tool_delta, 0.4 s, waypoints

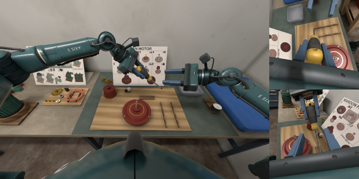R 146 266 351, -88 28 38, 29 -31 90, 50. L 42 269 385, 72 69 2, -28 32 -91, 32. Base. Head 0 45. Camera 1336, 0 70 71, 100 0 0

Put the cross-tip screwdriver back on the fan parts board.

R497498579500500500500 L500500500500500500486 B500500500
